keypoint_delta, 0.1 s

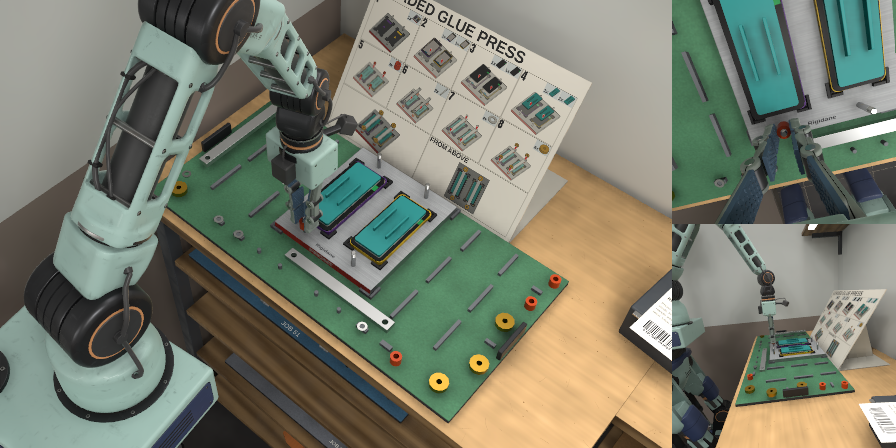R -41 1070 870, 0 100 0, 75 0 -66, 17. Base. Camera 1137, 1 78 62, 100 -1 0

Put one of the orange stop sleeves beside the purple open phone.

R500506499504500496496500504 B500500500
